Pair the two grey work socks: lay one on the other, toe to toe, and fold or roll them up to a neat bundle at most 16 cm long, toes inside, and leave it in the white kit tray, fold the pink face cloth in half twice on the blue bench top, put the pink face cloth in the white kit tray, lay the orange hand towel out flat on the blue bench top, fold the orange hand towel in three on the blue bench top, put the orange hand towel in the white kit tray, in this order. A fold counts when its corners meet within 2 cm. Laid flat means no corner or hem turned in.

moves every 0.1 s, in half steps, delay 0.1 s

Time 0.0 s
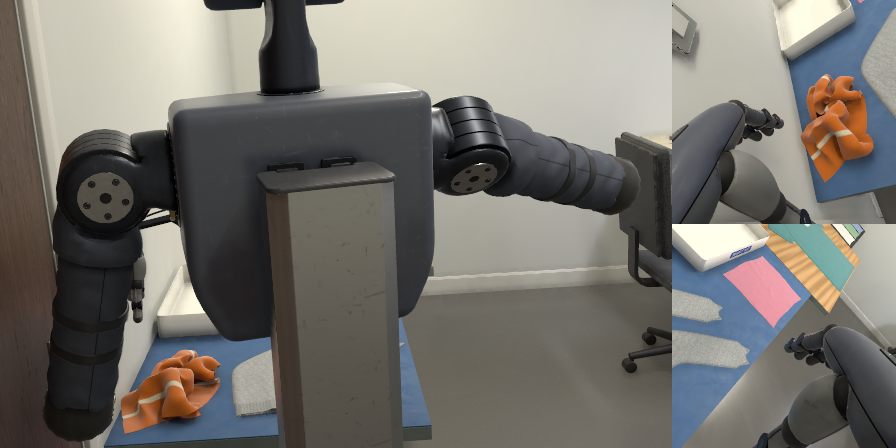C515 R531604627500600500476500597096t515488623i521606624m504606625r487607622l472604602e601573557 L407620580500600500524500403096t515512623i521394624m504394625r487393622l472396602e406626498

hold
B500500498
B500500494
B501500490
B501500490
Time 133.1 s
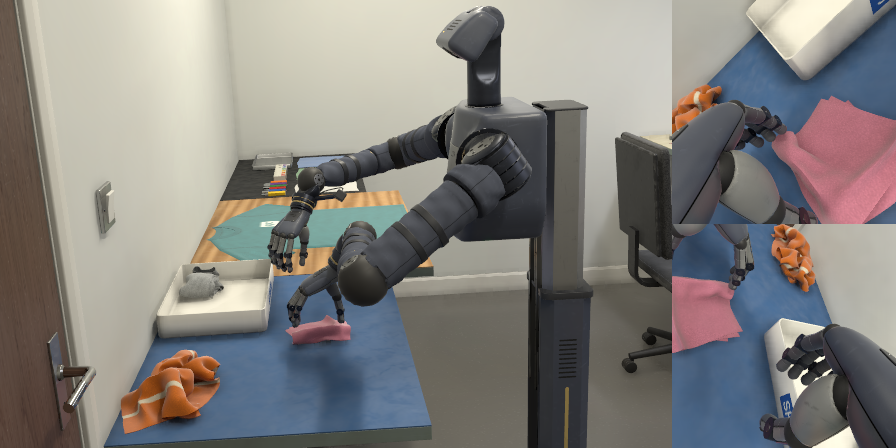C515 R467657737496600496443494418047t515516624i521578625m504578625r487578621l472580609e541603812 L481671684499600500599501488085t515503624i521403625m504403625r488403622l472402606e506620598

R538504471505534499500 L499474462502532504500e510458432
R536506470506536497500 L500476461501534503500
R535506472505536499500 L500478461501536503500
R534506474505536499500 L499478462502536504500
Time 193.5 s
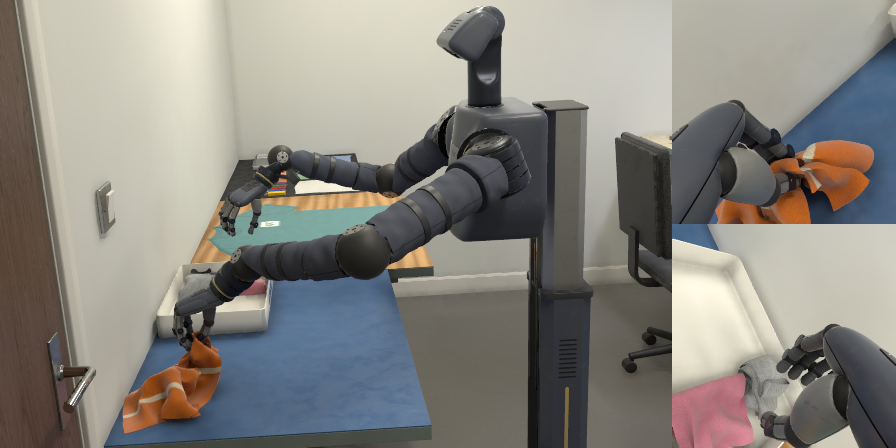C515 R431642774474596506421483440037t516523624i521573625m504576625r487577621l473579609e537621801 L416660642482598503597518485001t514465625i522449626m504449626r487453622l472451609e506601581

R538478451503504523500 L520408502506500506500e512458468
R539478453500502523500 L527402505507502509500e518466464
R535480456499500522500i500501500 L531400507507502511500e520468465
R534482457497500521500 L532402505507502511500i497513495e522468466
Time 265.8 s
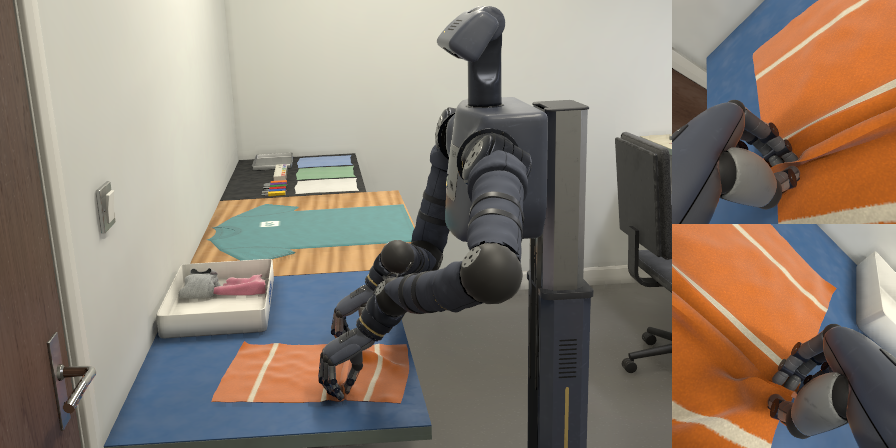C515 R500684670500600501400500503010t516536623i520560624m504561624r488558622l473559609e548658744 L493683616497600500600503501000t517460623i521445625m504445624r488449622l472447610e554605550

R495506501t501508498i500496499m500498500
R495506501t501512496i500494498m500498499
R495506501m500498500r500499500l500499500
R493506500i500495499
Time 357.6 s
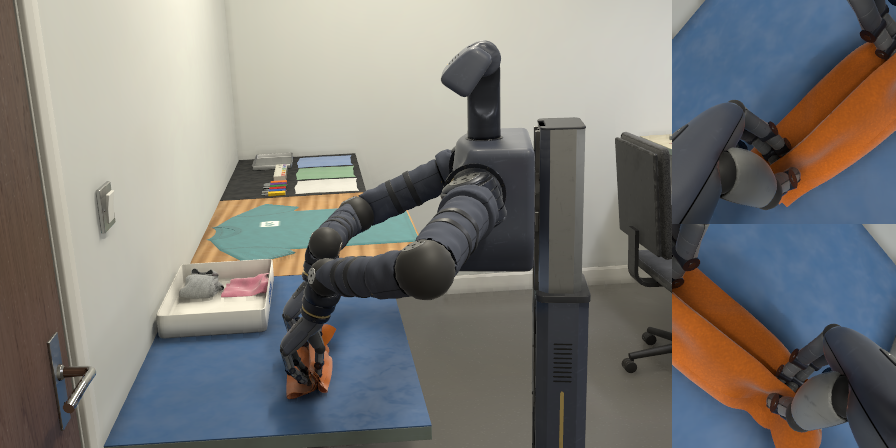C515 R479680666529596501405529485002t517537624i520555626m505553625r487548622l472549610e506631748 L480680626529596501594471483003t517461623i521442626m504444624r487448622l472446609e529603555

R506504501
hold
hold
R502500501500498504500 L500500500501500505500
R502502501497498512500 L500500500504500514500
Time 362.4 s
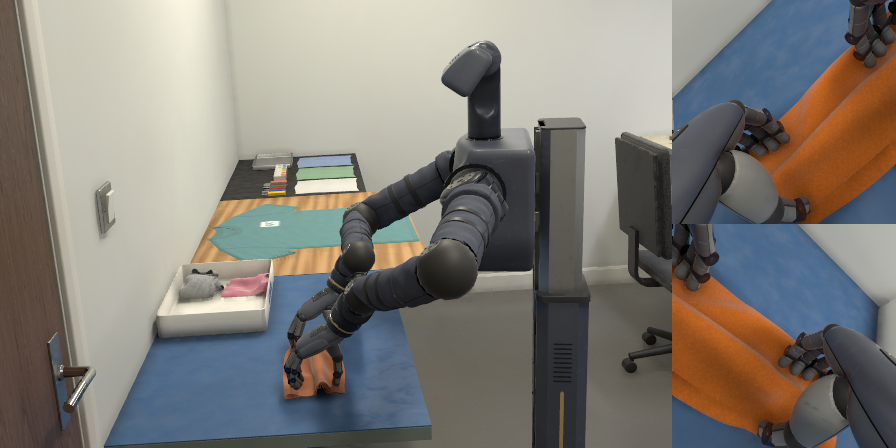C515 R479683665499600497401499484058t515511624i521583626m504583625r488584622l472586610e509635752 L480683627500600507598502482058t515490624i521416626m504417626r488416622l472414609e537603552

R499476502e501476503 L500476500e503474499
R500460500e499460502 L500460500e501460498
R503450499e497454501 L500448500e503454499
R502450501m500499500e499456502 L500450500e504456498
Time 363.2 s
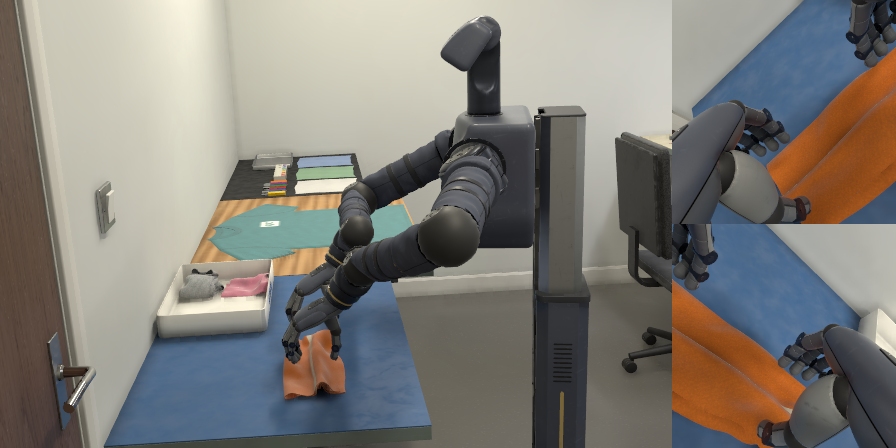C515 R479666665500600497401499484058t515511624i521583626m504583625r488584622l472586610e509618753 L480666626499600507598502482058t515490624i521416626m504417626r488416622l472414609e538586551

hold
hold
hold
hold
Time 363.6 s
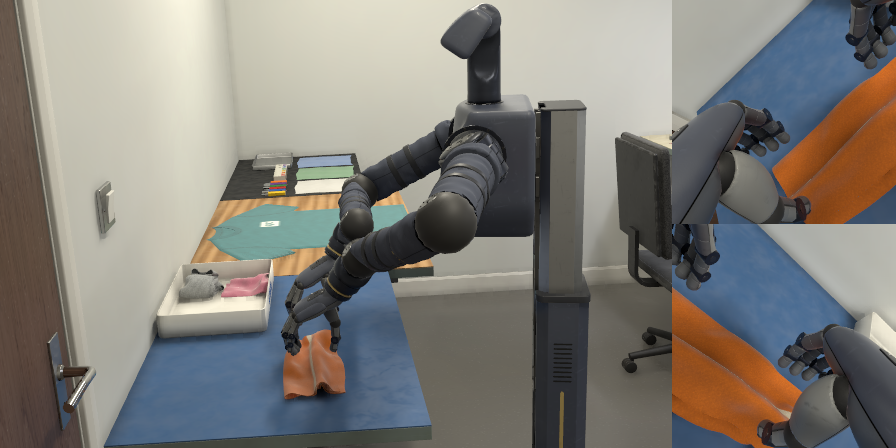C515 R479665665500600497401499484058t515511624i521583626m504583625r488584622l472586610e509616753 L480664627500600507598502482058t515490624i521416626m504417626r488416622l472414609e537584552

hold
R500498507497492505500 L499498495501506505500
R498498515497484510500 L495498488503514511500
R495498525495476513500 L496498484504520514500
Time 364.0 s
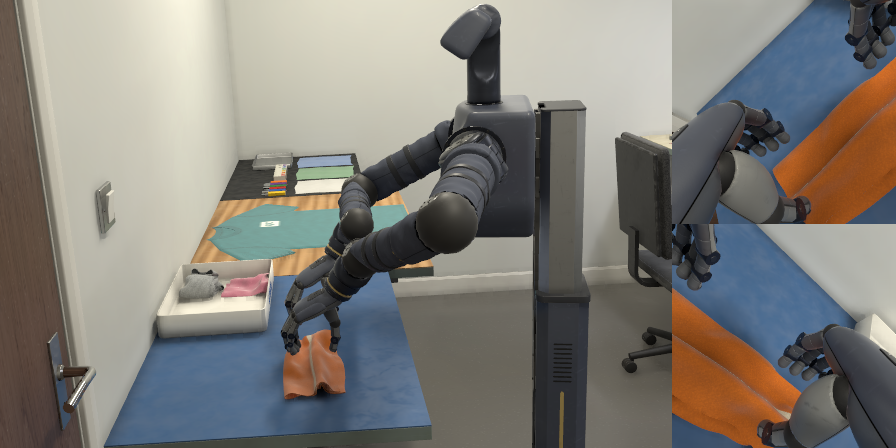C515 R479664666497600495402496480058t515511624i521583626m504583625r488584622l472586610e509616756 L479664626497600508598505479058t515490624i521416626m504417626r488416622l472414609e540583551

R494496529493472517500 L496498479504524516500
R493496531492470521500 L494498475505526519500
R493498531492468521500 L493498477505526519500
R493500531492468518500e521484568 L493498477505526519500
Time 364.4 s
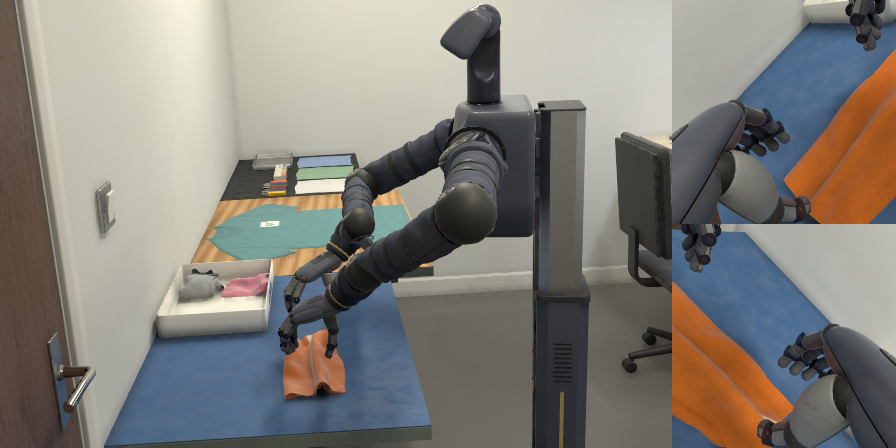C515 R477664672485598489410482460058t515511624i521583626m504583625r488584622l472586610e513614771 L478663621486598513590518461058t515490624i521416626m504417626r488416622l472414609e547578549

R494500529493470517500 L493498477506526517500
R496498523493476512500 L494498483504520514500
R497500517493484508500 L495500488504514509500
R497500512494488506500 L497500489503510506500
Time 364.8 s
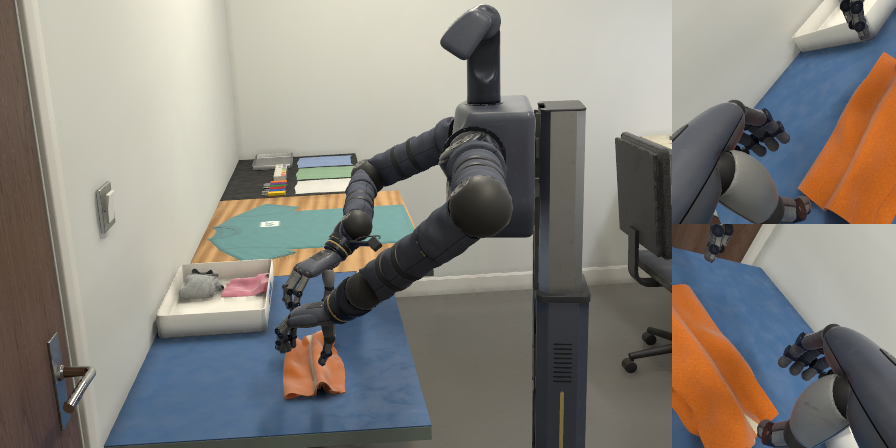C515 R476663678477595480423470444058t515511624i521583626m504583625r488584622l472586610e517612781 L476663617477596519580529447058t515490624i521416626m504417626r488416622l472414609e551578548

R496502511496490507500 L495498488503510506500
R496502511496488507500 L496500491503510506500
R497502512494488506500 L500506488501510505500
R496500511494488506500 L500506488502512504500e532536500
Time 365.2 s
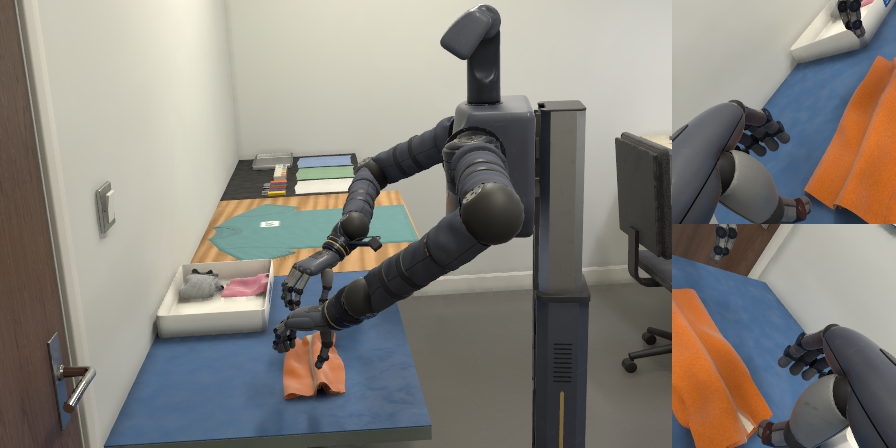C515 R475664680475593474430464438058t515511624i521583626m504583625r488584622l472586610e520612786 L475663615475594523574534442058t515490624i521416626m504417626r488416622l472414609e557584548

R495502513494486506500 L499504495504514505500e515526502
R495502513494484506500 L496502495506514506500e496502500
R494504515491482507500 L493502491509514508500e481492501
R491508520488478509500 L489504487512520512500e469488501
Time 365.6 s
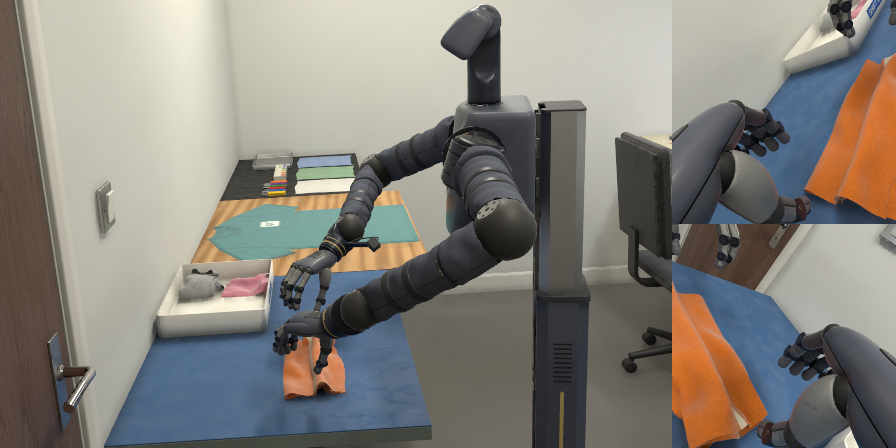C515 R474664682474591467439458433058t515511624i521583626m504583625r488584622l472586610e523610790 L475664613474592529566539436058t515490624i521416626m504417626r488416622l472414609e557586548

R490510524485472510500 L488506481514526513500e452486502
R489510526483468509500 L489510480515528511500e439482506
R489512526482466508500 L488512481515528511500
R488512525481468509500 L487512483515528511500
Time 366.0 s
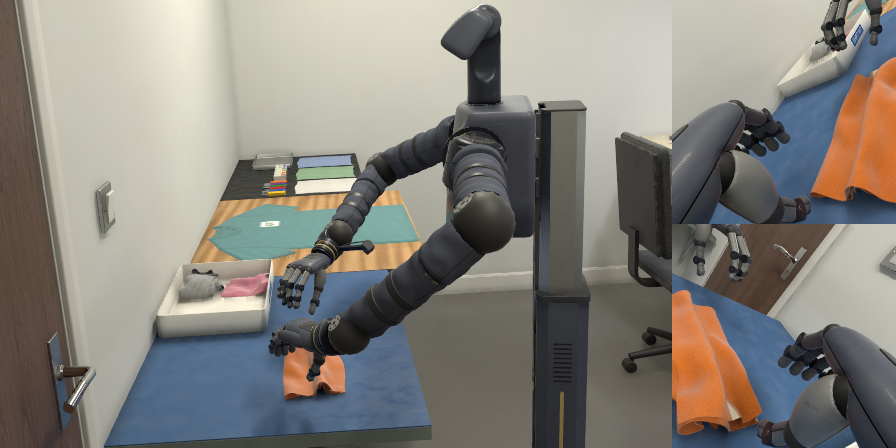C515 R472666687476584452458446427058t515511624i521583626m504583625r488584622l472586610e527611794 L473666610473586544549551430058t515490624i521416626m504417626r488416622l472414609e545582550

R489512523481468509500 L487512483516528509500
R490512522482468508500 L489512484514528508500e424508527
R491512520484470507500 L489510484514526508500e438518526
R492508518487476506500 L491508488512522507500e455524522
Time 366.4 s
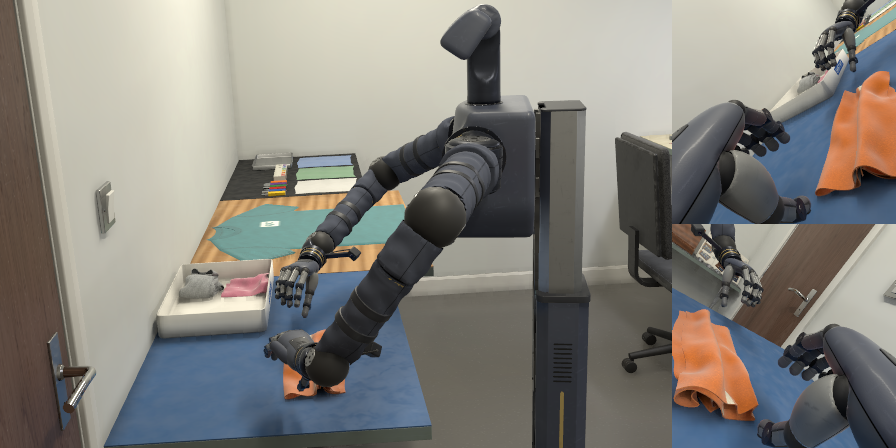C515 R470668692485575436480434428058t515511624i521583626m504583625r488584622l472586610e527615792 L470668606478578558530562428058t515490624i521416626m504417626r488416622l472414609e528584555

R495504513490482506500 L495506493509516505500e469520517
L499504497503508502500e486512508
R500500500
hold
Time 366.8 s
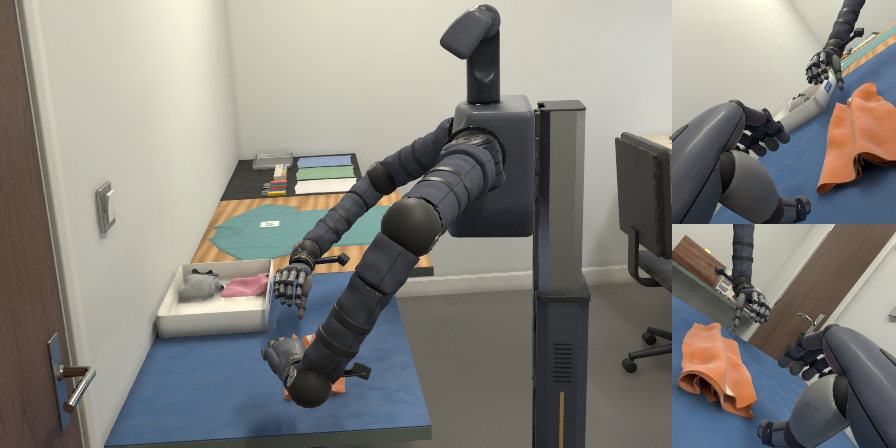C515 R469669694489571430490429430058t515511624i521583626m504583625r488584622l472586610e526616789 L469669605481574564521567429058t515490624i521416626m504417626r488416622l472414609e524587557

L500498500500500500500
L500500500
hold
Le488496505
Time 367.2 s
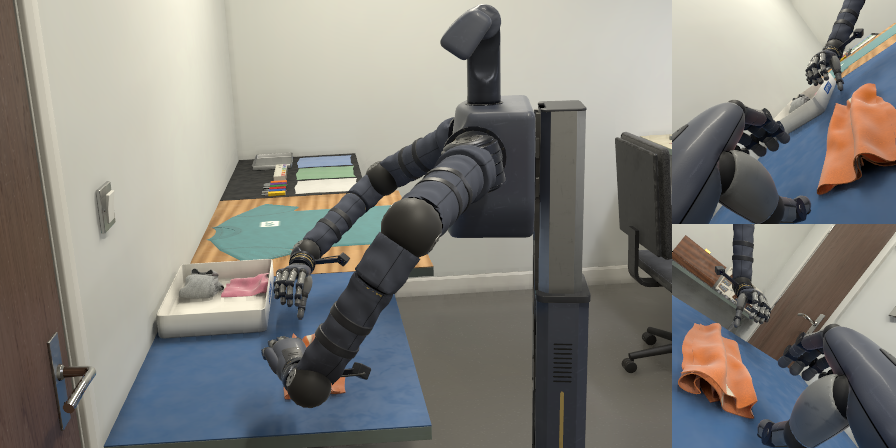C515 R468669693489571430490429430058t515511624i521583626m504583625r488584622l472586610e526616789 L469669605481574564521567429058t515490624i521416626m504417626r488416622l472414609e524587557

Rt500502500i500499500m500498500r500498500 Lt500498500i500501500m500502500r500502500l500502500
R501498498501504498500t500505500i500495500m500495500r500495500l500491500 L501498503497496498500t500495500i500505500m500505500r500505500l500505500
R502498492506510497500t500505500 L504498505493490496500m500505500
R505494487512518495500t500505500i500495500m500495500r500495500l500497499 L506494510491482495500t500495500i500505500m500505500r500505500l500505500
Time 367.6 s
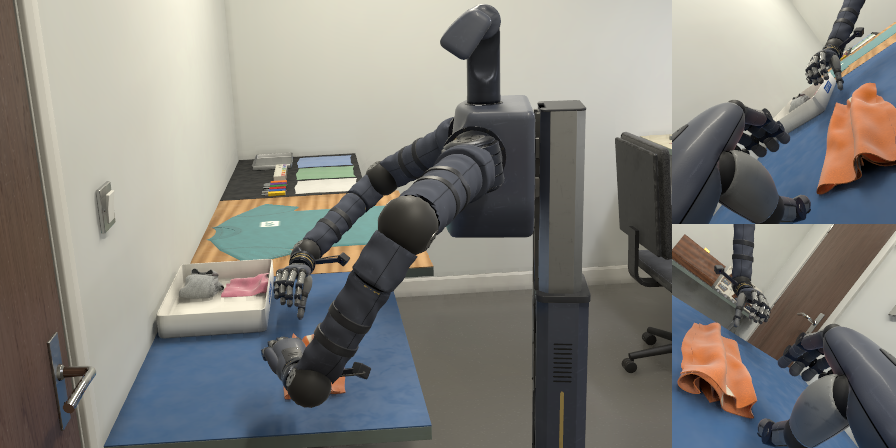C515 R468669693488572431487430430052t515513624i521581626m504580625r488581622l472581610e526615790 L469669606481576563523565428052t515487624i521419626m504420626r488419622l473418609e525585556

R507492481514524492500t500504500i500495500m500495500r500495500l500498499 L508492514488476493500t500496500i500505500m500505500r500505500l500505500e552480475
R505490480517528491500t500504500l500499500 L509490517486474492500t500496500
R505490480517530491500t500505500i500497500m500499500 L508490518486474492500t500496499m500502499
R507492481517530491500t500499500m500499500 L507492516485472489500t500501500m500501500
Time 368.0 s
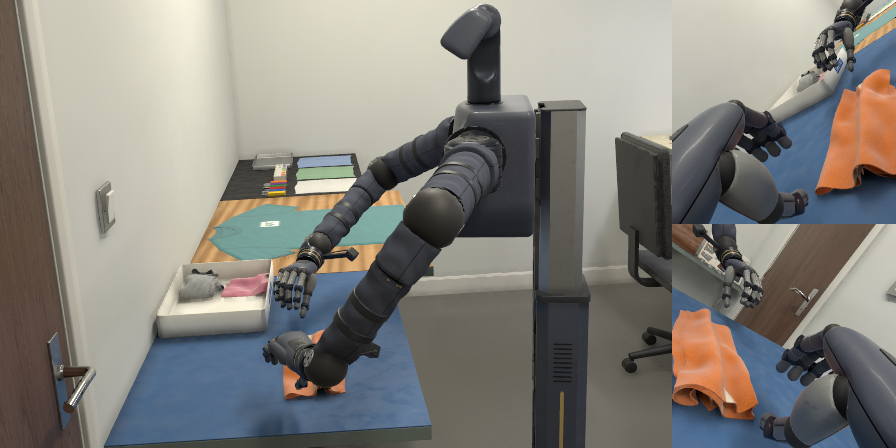C515 R469668689481580443470440426042t515518624i521575626m504575625r488576622l472577609e527612793 L470668608475582551540557428042t515482624i521425626m504425626r488424622l472423609e538582551

R505490480517530491500t500501500 L507490516485472489500t500496499i500504499m500502499
R503490479517530491500 L506490517486472492500t500501500i500501499m500500501
R503492479517528491500t500501500 L504492516486472492500t500499500
R503496479517528491500 L503494515485472489500i500498500m500499500
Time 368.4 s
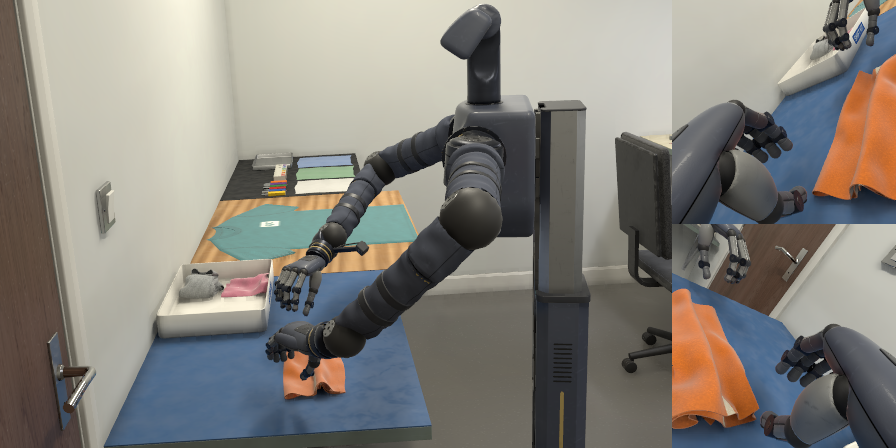C515 R470666685476588458449452428040t515519624i521574626m504574625r488575622l472577609e523609791 L471666612472589536558546433039t515480624i521427625m504426625r488425622l472423609e549582549

R499498481515530490500 L502498517486472487500i500499501
R500498484512524491500e473492470 L505502515491480488500
R499498490510518492500 L504502509493486491500
R497500494506514494500 L497500505494486494500e500506500
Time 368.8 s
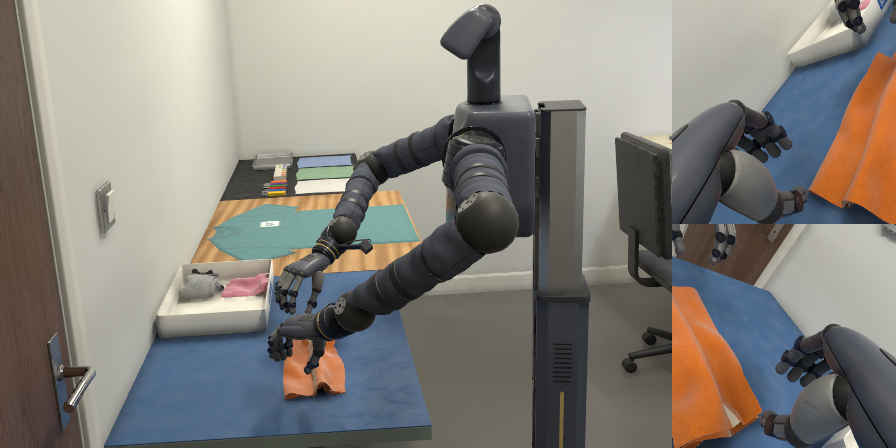C515 R470666682476593472433463436040t515519624i521574626m504574625r488575622l472577609e518607786 L472666614475594524573534441040t515481624i521425626m504426625r488425622l472423609e553585549

R498502492506512494500 L494498506495486497500
R498502492506514494500 L493500508496484495500e477488500
R495502488508520491500 L491500511496480491500
R494506487508526486500 L495506513495476485500
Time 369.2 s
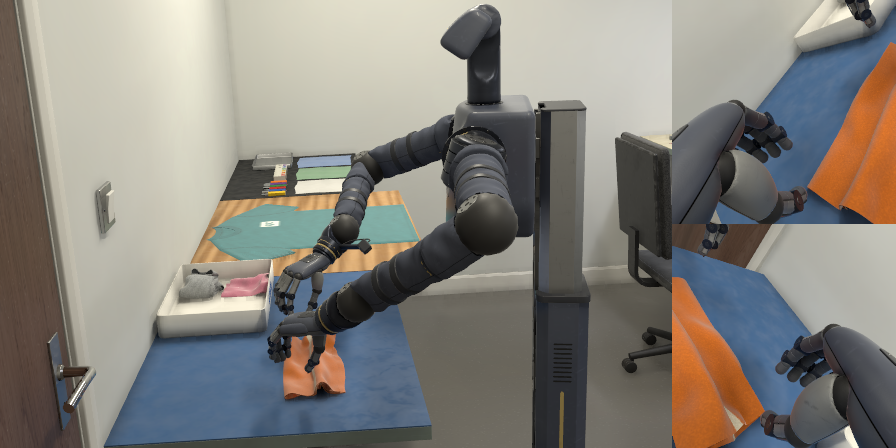C515 R470666681478595479424470442040t515519624i521574626m504574625r488575622l472577609e515608781 L471666615477596517581529449040t515481624i521426626m504426625r488425622l472423609e549583549

R490508485509528484500 L492508514493474484500
R490510485510530483500 L492510514491474483500
R492508486510530483500e476498449 L490508513491474483500
R492508486509530484500e478496450 L490508513493474484500
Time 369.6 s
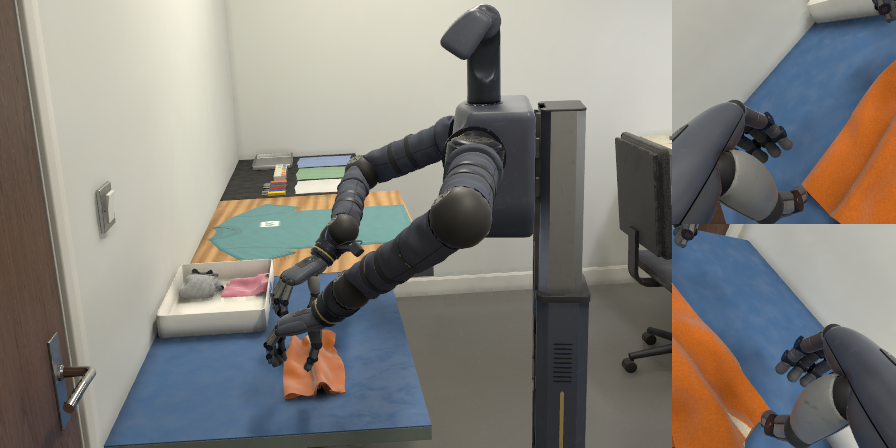C515 R468668678487599490410484459040t515519624i521574626m504574625r488575622l472577609e510608770 L470668618486599508592516465040t515481624i521426626m504426625r488425622l472423609e538581551

R489508487509528484500 L491508511493474484500
R491508488509526484500 L493508512493474484500
R493506489507522488500 L492506509494478487500
R495504493505518491500 L493506508494484490500
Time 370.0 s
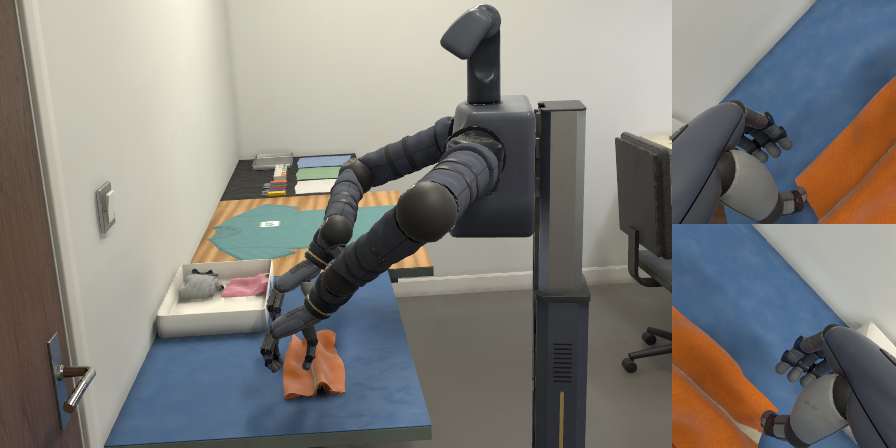C515 R467670675497600498403497478040t515519624i521574626m504574625r488575622l472577609e507609760 L468670620497600502599503483040t515481624i521426626m504426625r488425622l472423609e526579556

R498502496 Le484504511
R501500498501502498500
hold
hold
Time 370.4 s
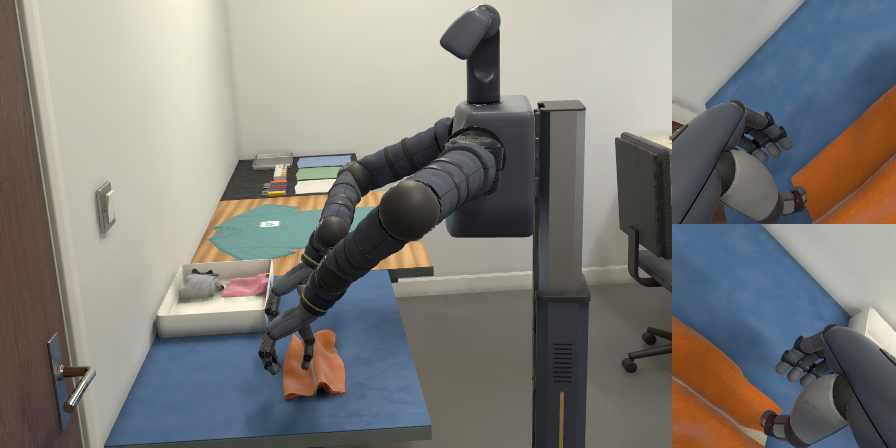C515 R466671674501600500401501484040t515519624i521574626m504574625r488575622l472577609e506609758 L468671621500600500599500488040t515481624i521426626m504426625r488425622l472423609e524579557

R497514501500502500500i500499500r500499500l500499500 L499514502500498500500i500502499r500502500l500501500
R495530501500506500500t500501500m500499500 L499528502t500495500i500504499m500501500e489516507
R495534501501506498500 L499534502499498497500t500500501i500501500m500499500e493524505
R495532501501506498500 L500532500t500495500i500502500m500501500e493522505
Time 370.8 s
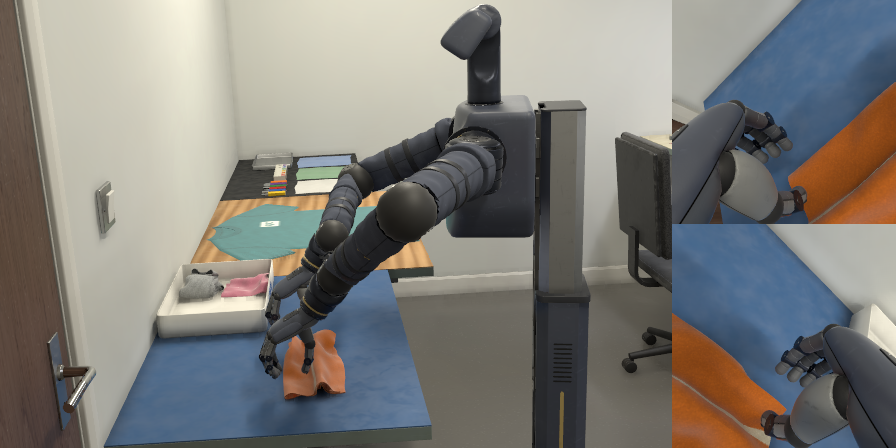C515 R466675675501600500401501487039t515520624i521573626m504574625r488574622l472576609e507612756 L468675621501600500599499489036t515479624i521428625m504426625r488426622l472424609e522582558

R497528501 L501528498t500502500i500498500e491516507
R500524500 L500524500t500501500i500499500e495516504
R500522500 L499522502e496514502
R502522501 L500520500e494514506
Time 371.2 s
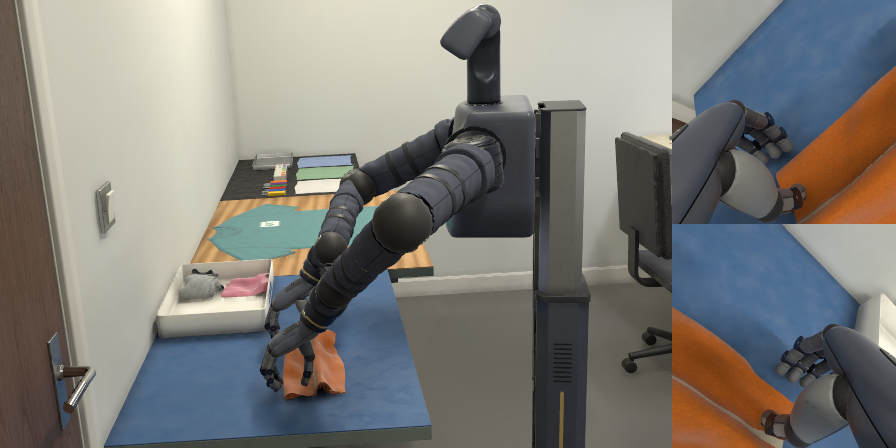C515 R465681675502600500401502489038t515520624i521573626m504573625r488574622l472576609e508614755 L468681621502600500599498490037t515479624i521427625m504427625r488426622l472424609e520586559

R500512500 L500512500
hold
hold
hold
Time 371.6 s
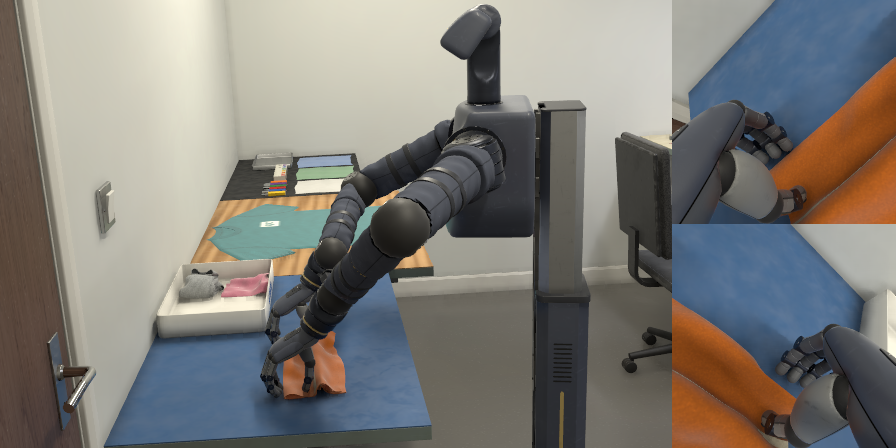C515 R465683675502600500401502488038t515520624i521573626m504573625r488574622l472576609e509615754 L468683621501600500599499490038t515480625i521427625m504427625r488426622l472424609e520587559

hold
L501502498
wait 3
R500502500 L498504499
Rt499501500 Lt500501500
R500504500 L500504500
hold
hold
R499504502t500502500i500498500m500498500r500498500l500499500 Lt500499500i500501500m500501500r500502500l500502500
Rt500510500i500489500m500490500r500490500l500491500 Lt500490500i500509500m500509500r500511500l500510500
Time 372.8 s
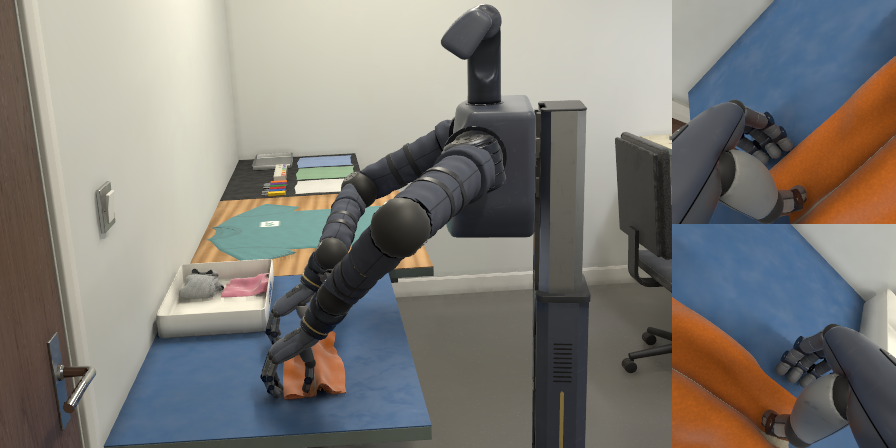C515 R465683675502600500401502488038t515520624i521573626m504573625r488574622l472576609e509615754 L468683621502600500599498490037t515479624i521427625m504427625r488427622l472424609e520587559

Rt500512500i500488500m500489500r500488500l500489500 Lt500488500i500511500m500511500r500511500l500512500
Rt500502500i500499500m500499500r500493500l500493500 Lt500498500i500501500m499500500r500504500l500505500
Rt501507499i500497499m500498500r500493500l500493500 Lt501491498i500504499m500501499r500504499l500504500
Rt500504500i500498500m500497500r500498500l500497500 Lt502485496i500507498m500503499r500504500l500504500
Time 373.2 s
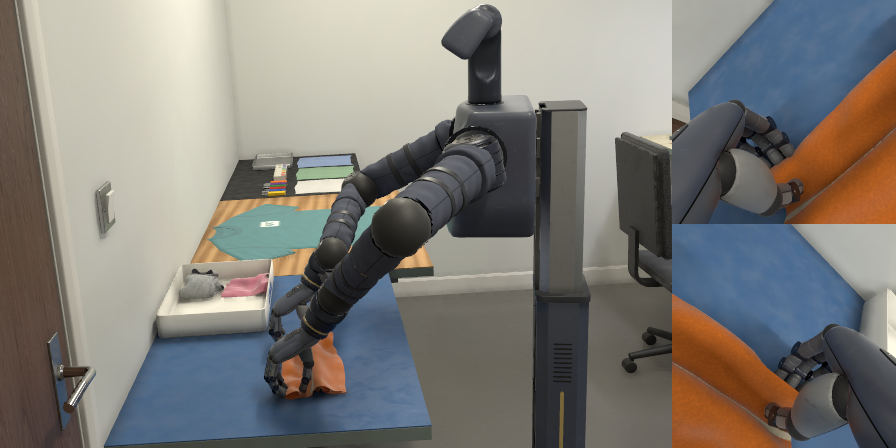C515 R465683675502600500401502488024t515527624i521566626m504566625r488563622l472566610e509615754 L468683621502600500599498490025t515472624i521433625m504432625r488435622l472434609e520587559

Rt501505499i500494499m500497499r500495500l500494500 Lt502482495i499511498m500507499
Rt501510497i500493498m500496499 L500504500m500505499r500502500
Rt502517495i499490497m501495498r500495500l500495500 Lt501491497m500504499r500501500
Lt500493498i500505499r500501500l500501500
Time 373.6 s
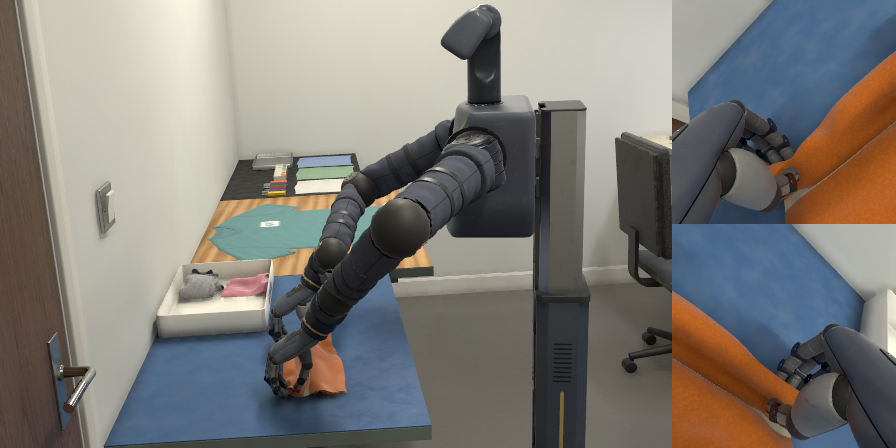C515 R465683675502600500401502488007t516537622i521557624m504561624r488558622l472560610e509615754 L468684621501600500599499490007t516461621i520440624m504437625r488440622l472438609e520587559

R500502500t501509497 L500504500r500502500
R500504500t500506498i500495499m500498500r500498500 Lt500492498m500504499l500502500
Rt500504499i500496499l500499500 Lt501491497i500505498m500505499r500502500
R500504500t500502500i500497500
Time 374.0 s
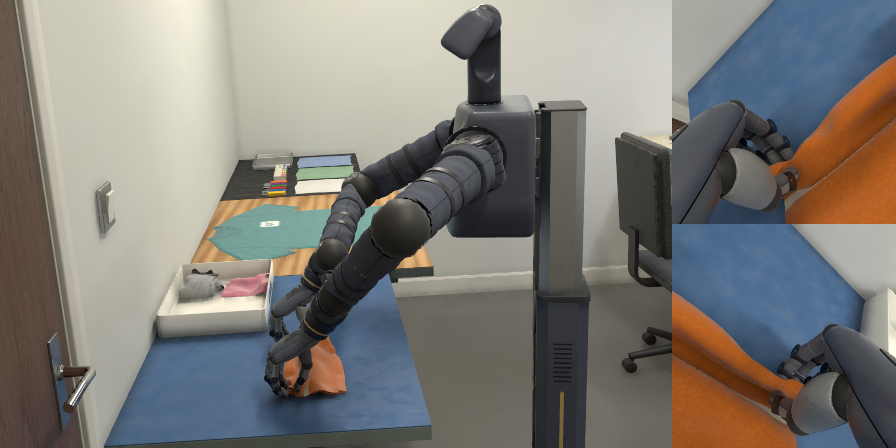C515 R465683675501600500401501488003t516540622i520556624m504559624r488555622l472558610e509616754 L468683621501600500599499490006t516460622i521441624m504437625r488442622l472440609e520587559

Rt499500500i500498500r500498500l500498500 L498504499t500493498
Rt499498501i500499501 Lt500494498i500504499
R502506501t499498501i500500501m500500501l501498500 Lt499495498l500501500
Rt500498501 Lt499496499i500503500r500501500
Rt500498501r500499500 Lt499497499m501503499
R500506500m500499500r500498500l500499500 Lt499498500i500502500
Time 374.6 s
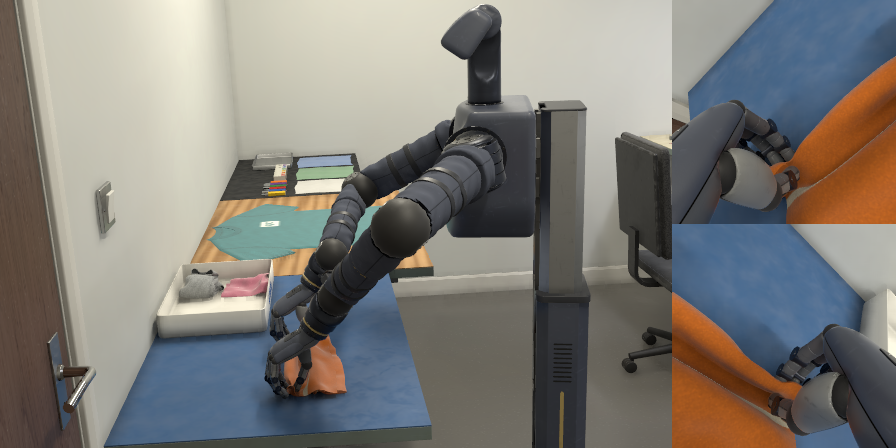C515 R465683675501600500401501489004t516537623i520555625m504558625r488553622l473555610e509616754 L467683621501600500599499490007t517461622i521441625m504438625r488443622l472441609e520587559

Lt499499500
Rl500499500 Lt499500501i500501500r500501499
Lt499502501m500502500l500501500
Lt499502501i500500499
Lt499502501i500501500r500501500
Rt500498501 Lt499502501i500500501
R502506501l500499500 Lt499502501i500500501
Ll501501500
Rr500499500 Li500501499m500503499r500501500
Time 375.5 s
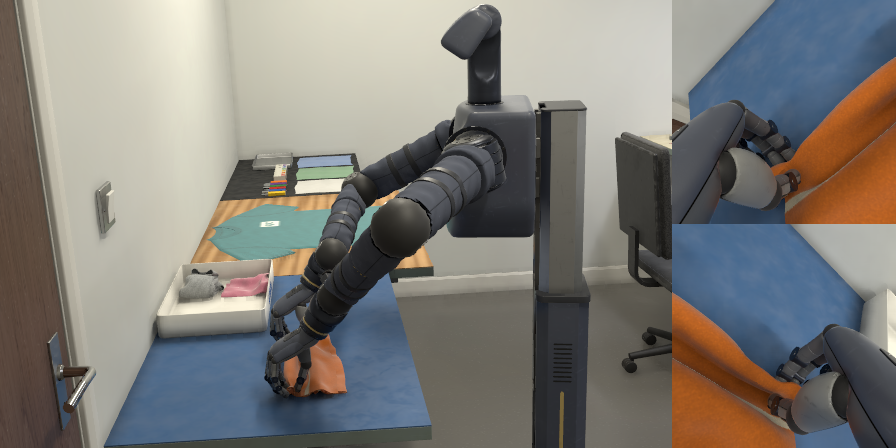C515 R465683675501600500401501488004t516537624i520555625m504557625r488552622l473553610e509616754 L467683621501600500599499490009t516463624i521440626m504438626r488445621l473443609e520587559

Rt500501500i500499500m500499500 Lt499499500i500502499m500504499
Rt500506498i500496499m500497499 Lt500493498i500505498m500505498l500501500
Rt501512496i500493498m500496499 L501504498t501488496i500508498m500506498
Rt501515495i500491497m500495499 Lt501486495m500507498
Rl500499500 Li499507497
Rm500495498r500499499 Li499508497r500501500
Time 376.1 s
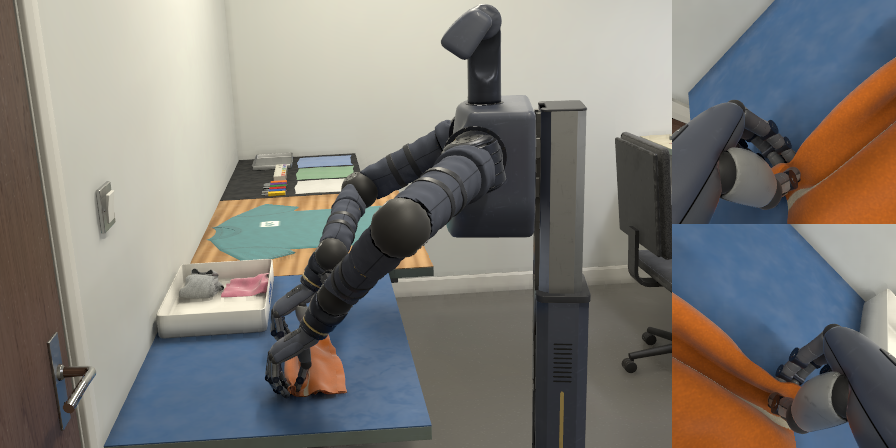C515 R465683675501600500401501488001t516538624i521554625m504556625r488551622l473552610e509616754 L468683621501600500599499490005t517461623i521442625m503439626r488445621l473444609e520587559

Rt501515495i499491497r500498499l500498500 Lt500487495
hold
R500506500m500495498
Rt501516494
Rr500499500
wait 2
R506488501r500499500 L504486500
R509470501500500500500 L507468500
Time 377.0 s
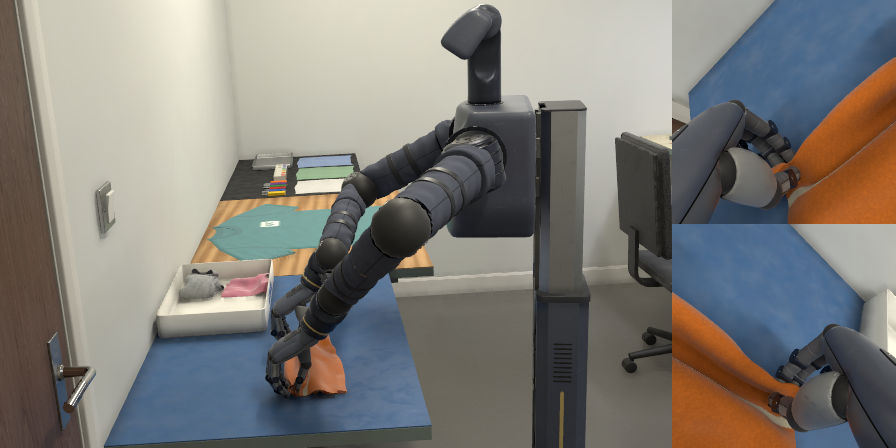C515 R465683675501600500401501488001t516539624i520553625m504555625r488549622l473551610e509615755 L468683621501600500599499490003t517460623i521442625m503440626r488446622l473444609e521587559

R509456501i500490496m500495498 L507458500m501505498r500501500l500501500
R511452502 L509454501501500503500
R512454500501500503500 L509454501
R509460501m501495498l500499500e491478504 L507458500
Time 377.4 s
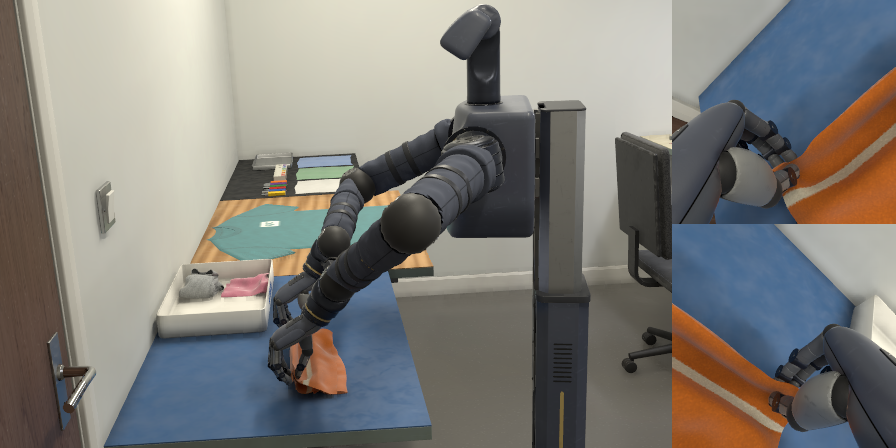C515 R468674675501600500401501488000t516539624i521554625m503555625r487549622l473551610e508612757 L470674620500600500600500490001t518458622i521443625m504442625r488447622l472445609e527584556

R504476500r500499500 L504476500
hold
hold
hold
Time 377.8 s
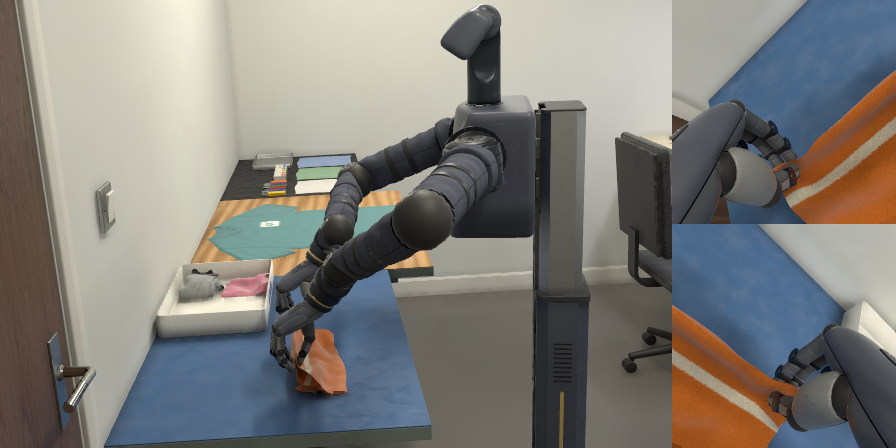C515 R468669675500600500401500489000t516539624i521554625m504555625r487549622l473550610e507610757 L470669621500600500600500490001t518458622i521443625m504442625r488447622l472445609e528583555

hold
hold
R502478501499500502500 L502478501500500504500
R503454502499500506500 L502452501500500507500
R507434504498500511500 L503432502501500510500
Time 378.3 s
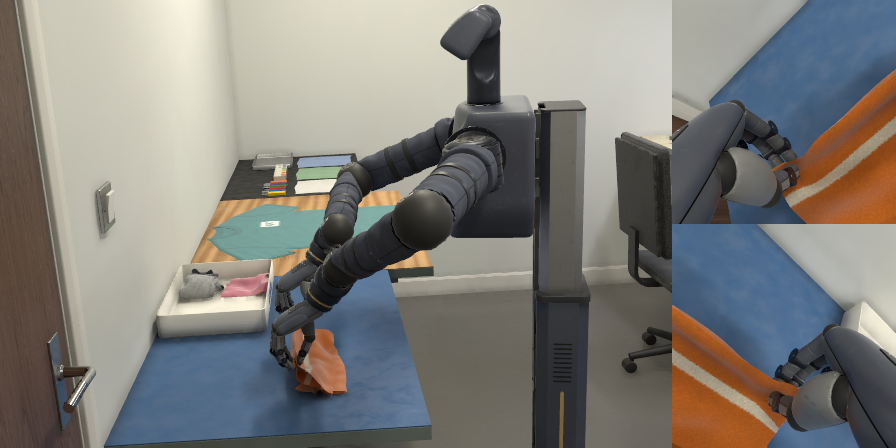C515 R468666675499600500401499489000t516539624i521554625m504555625r487548622l473550610e506608758 L470666621498600500599502490001t518458622i521443625m504442625r488447622l472445609e531582553

R507422504499502513500e489464510 L505422503502500513500
R502416504499502513500e488458509 L502418504502500513500
R496418502497500512500e490460508 L496420502502500513500
R486418504499500513500e490460508 L485420503501500514500
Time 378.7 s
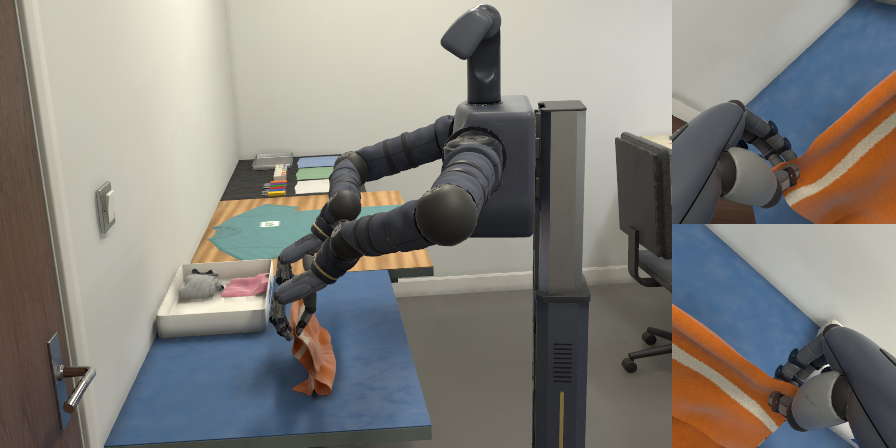C515 R469651676490599499401490489000t516539624i521554625m504555626r487548622l473550610e504602760 L471651621490600501599510490001t518458622i521443625m504442625r488447622l472445609e538580551

R476418505499500513500e491458507 L475418504501500514500
R467420504499500513500e493460505 L466418503501500514500
R459422504499500513500e494460503 L459420504501500514500
R456422504498500515500e495460501 L457422503501500514500
